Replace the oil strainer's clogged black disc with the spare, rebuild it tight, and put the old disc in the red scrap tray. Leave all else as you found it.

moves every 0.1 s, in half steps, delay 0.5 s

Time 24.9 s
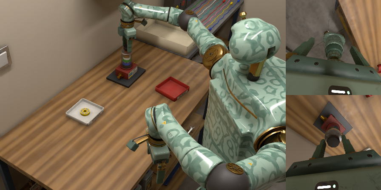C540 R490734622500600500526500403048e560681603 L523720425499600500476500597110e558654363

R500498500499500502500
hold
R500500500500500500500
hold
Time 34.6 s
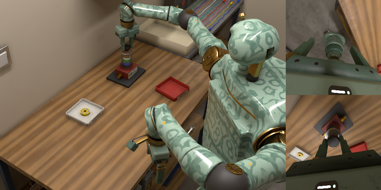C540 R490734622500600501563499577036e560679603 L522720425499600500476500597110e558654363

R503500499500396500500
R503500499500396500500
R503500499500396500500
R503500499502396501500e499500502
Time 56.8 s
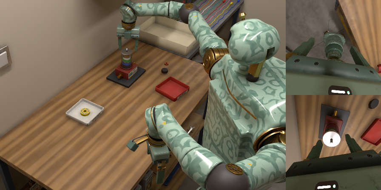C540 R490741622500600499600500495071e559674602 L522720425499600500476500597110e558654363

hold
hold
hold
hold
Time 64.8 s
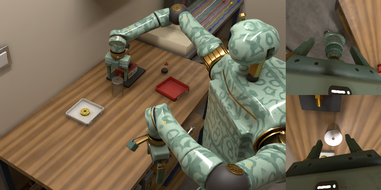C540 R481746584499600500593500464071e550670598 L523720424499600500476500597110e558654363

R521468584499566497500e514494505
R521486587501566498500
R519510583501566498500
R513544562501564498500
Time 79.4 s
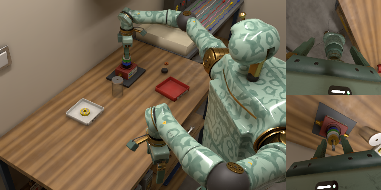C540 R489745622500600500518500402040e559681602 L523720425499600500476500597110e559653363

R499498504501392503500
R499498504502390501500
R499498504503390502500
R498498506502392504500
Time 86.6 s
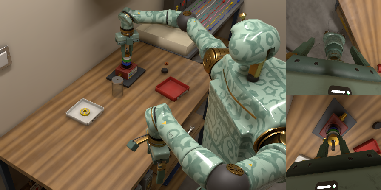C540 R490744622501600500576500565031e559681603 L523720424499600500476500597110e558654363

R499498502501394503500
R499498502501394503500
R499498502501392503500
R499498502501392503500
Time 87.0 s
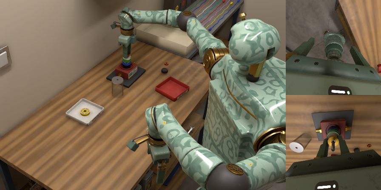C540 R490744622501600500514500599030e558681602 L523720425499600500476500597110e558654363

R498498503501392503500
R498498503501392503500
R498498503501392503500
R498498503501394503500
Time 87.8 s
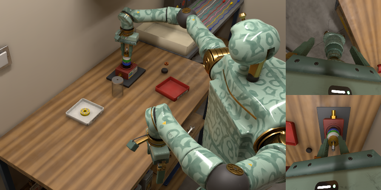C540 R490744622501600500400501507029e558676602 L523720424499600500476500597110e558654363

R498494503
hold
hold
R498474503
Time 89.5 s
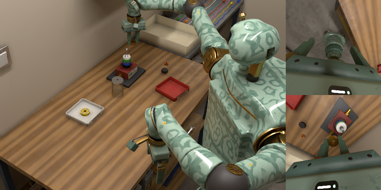C540 R501733631499600500405499467029e567665603 L523720425499600500476500597110e558654363

R546584531501530498500
R540586530500528500500
R530580523500526500500
R520570513501522498500
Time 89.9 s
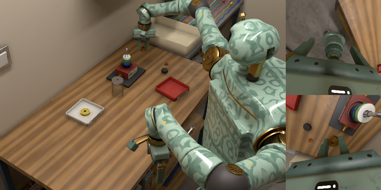C540 R515751641499600500400499492029e571668604 L523720425499600500476500597110e558654363

R510548507501512498500
R503524502
R501508498
hold
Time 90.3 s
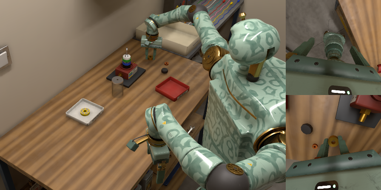C540 R524768647499600499401499512029e568677605 L523720425499600500476500597110e558654363

hold
R501502498499500502521
hold
hold
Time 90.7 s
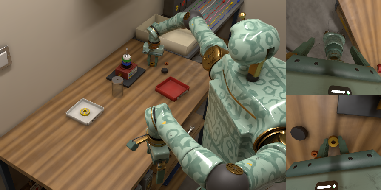C540 R525777648500600500402500519029e566681605 L523720424499600500476500597110e558654363

hold
hold
hold
R504488498498500499514
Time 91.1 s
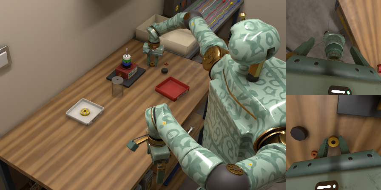C540 R525776648499600500402499520049e566681605 L523720424499600500476500597110e558654363

R502472497
R485450490491510503500
R468436476479524505500
R453432466474530507500
R443434459473532508500
R439438454473532511500
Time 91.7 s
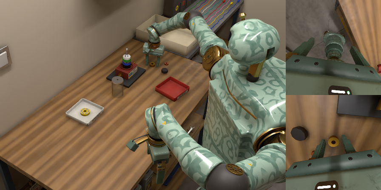C540 R526774648500600500402500520063e567679605 L523720425499600500476500597110e558654363

R438440453474534514500
R438442453474534516500
R436444452474532516500
R434446451476532518500e515498503
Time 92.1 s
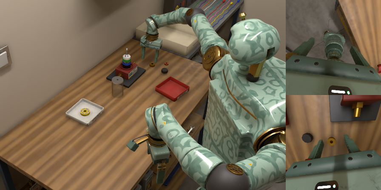C540 R516760641493598483408500540063e567677605 L523720425499600500476500597110e558654363

R435448454479532520500e521490502
R446454459482528519500e518486502
R457464466485522514500e517490500
R475480480492514509500
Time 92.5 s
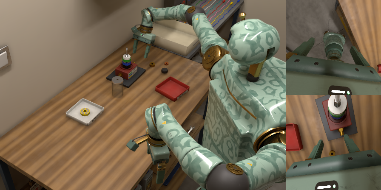C540 R502747631476592469421500562063e568675605 L523720425499600500476500597110e558654363

hold
hold
hold
R502522501500500500492
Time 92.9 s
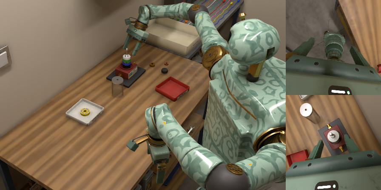C540 R489738622457583464437500577063e572673605 L523720425499600500476500597110e558654363

R503546499
R503558499
R503558502
R504552501
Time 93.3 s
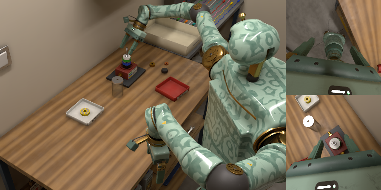C540 R488737621455582464438500579063e572672605 L523720425499600500476500597110e558654363

R503542499
R503524499
R502508501502500501500
hold
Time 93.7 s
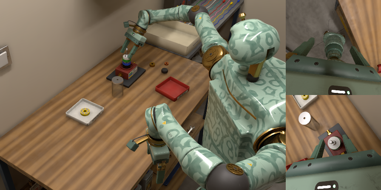C540 R489749621455582464438501579055e569677605 L523720425499600500476500597110e558654363

hold
R500498500500500500497
hold
R501498498500500500497
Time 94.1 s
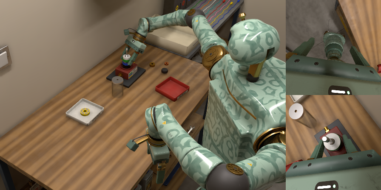C540 R489755621455582464438500579055e568679605 L523720425499600500476500597110e558654363

hold
R502500501500500500497
hold
R500500500500500500497
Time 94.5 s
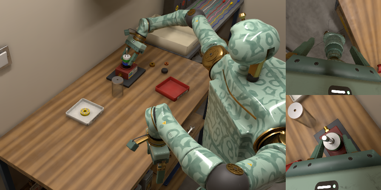C540 R489755622455582465438500579052e568679605 L523720425499600500476500597110e558654363

hold
R501498498500500500497
hold
R502498501500500500497
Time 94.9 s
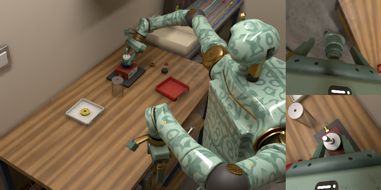C540 R489755622455582465438500579047e568679605 L523720425499600500476500597110e558654363

hold
hold
hold
R500474500500500500490
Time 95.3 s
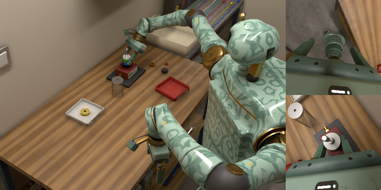C540 R489755621455582465438500579042e568679605 L523720425499600500476500597110e558654363

R500446500500500500490
R502426501500500500490
R502416501
R502412501
R502416497
R506434492
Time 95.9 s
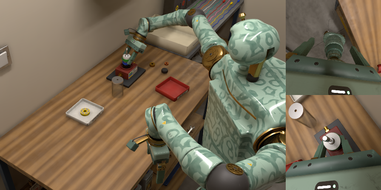C540 R489751621455582464438500579041e570676605 L522720425499600500476500597110e558654363

R511458483
R520486467
R527512456
R533532447e542490499
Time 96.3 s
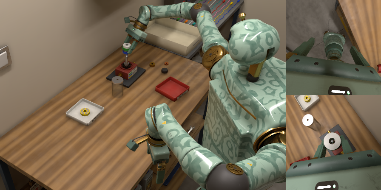C540 R489731621455582465438500579041e574669605 L523720425499600500476500597110e558654363

R535546444
R534558443
R534566443
R534570446
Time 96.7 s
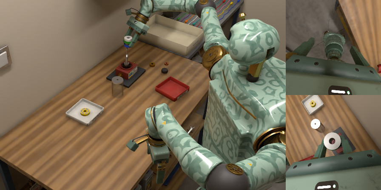C540 R493727615455582465438500579041e580664604 L523720425499600500476500597110e558654363

R533572447
R532574449
R529576454
R525580459
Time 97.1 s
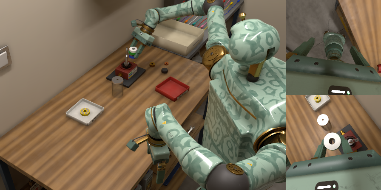C540 R499738604455582465438500579041e587663604 L523720425499600500476500597110e558654363

R522580464
R515570474
R510556485
R505538496
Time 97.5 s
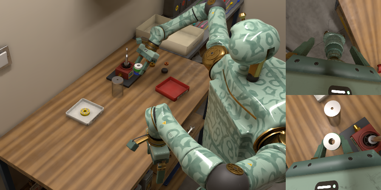C540 R506755592455582464438500579041e587667605 L523720425499600500476500597110e558654363

R502522501
R501510498
hold
hold
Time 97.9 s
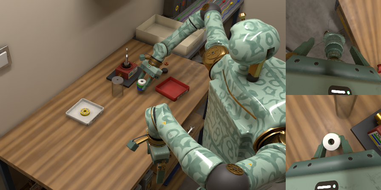C540 R510771586455582464438500579041e583674606 L523720425499600500476500597110e558654363

R502500501500500500514
R502498501
hold
hold
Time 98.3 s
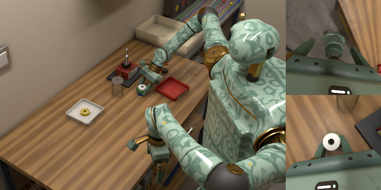C540 R510776585455582464438500579041e582676606 L523720425499600500476500597110e558654363

hold
hold
R500480500
R500462500
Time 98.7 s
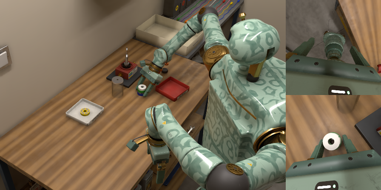C540 R511776585455582464438500579055e582676606 L523720425499600500476500597110e558654363

R503450499
R502442501
R493430510
R488420518
R484414528
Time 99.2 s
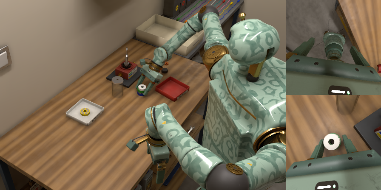C540 R511772585455582464438500579055e583673606 L523720425499600500476500597110e558654363

R479412534
R476414539
R475418544
R473420547
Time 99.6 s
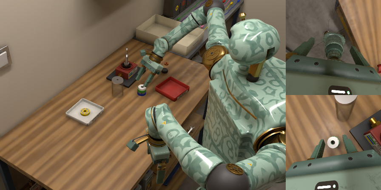C540 R509754588455582465438500579055e588664604 L523720425499600500476500597110e558654363

R470422548
R467428553
R462438559
R463466562
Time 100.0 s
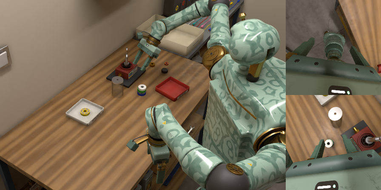C540 R504735598455582465438500579055e591658602 L523720425499600500476500597110e558654363

R464498560
R468538551
R475572536
R484590523
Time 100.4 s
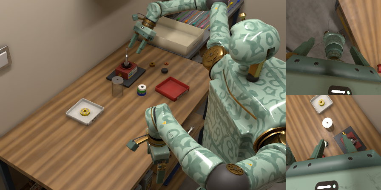C540 R496721610455582464438500579055e586657602 L523720424499600500476500597110e558654363

R491596513
R496596507
R498592503
R500576500
